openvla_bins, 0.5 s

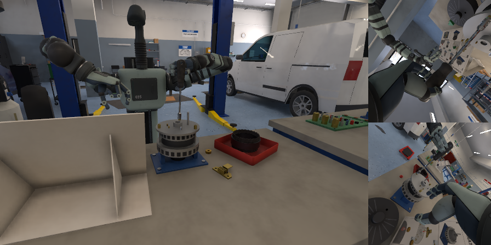R -223 -63 614, 21 91 35, 96 -26 12, 53, tips 13 7 104, 20 72 105, 6 72 106, -8 34 55. L -16 -188 700, 5 40 -91, 100 -9 1, 26, tips 13 -17 105, 15 -55 105, 4 -55 105, -10 -53 102. Base. Camera 384, 1 -95 -33

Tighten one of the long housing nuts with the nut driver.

128 128 128 128 128 128 169 128 128 128 128 128 128 128 128 128 128 128 128 128 128 128 128 154 137 35 127 128 128 128 129 128 128 128 128 127 127 129 128 128 128
